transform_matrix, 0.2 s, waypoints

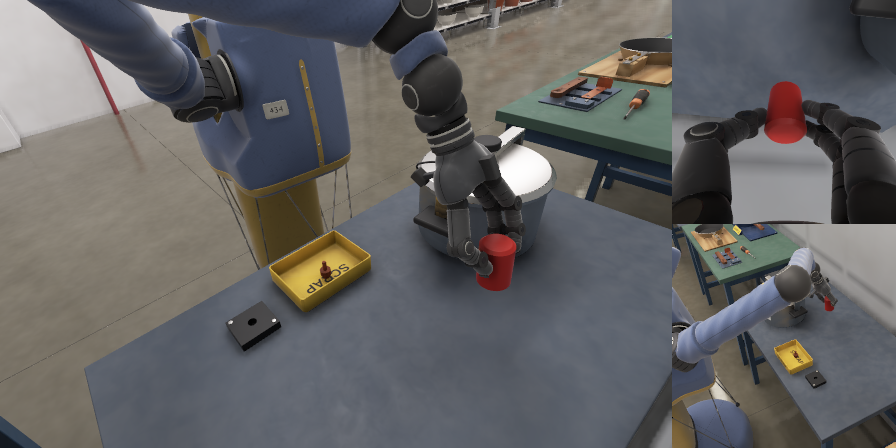R 847 -10 929, 41 15 -90, -25 97 5, 41, tips 0 -32 176, 15 31 178, -15 32 178. Base. Camera 1106 -405 1322, -72 37 -59, 52 85 -10
matrix: -0.877 -0.247 0.411 0.847 -0.203 0.968 0.148 -0.010 -0.435 0.046 -0.899 0.929; gripper: 0.041; thumb: 0.000 -0.032 0.176; index: 0.015 0.031 0.178; middle: -0.015 0.032 0.178
base: 0.000 0.000 0.000

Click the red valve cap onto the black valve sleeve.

matrix: -0.874 -0.264 0.408 0.783 -0.209 0.962 0.174 0.033 -0.438 0.067 -0.896 1.000; gripper: 0.026; thumb: 0.000 0.005 0.161; index: 0.015 0.002 0.168; middle: -0.015 0.000 0.167
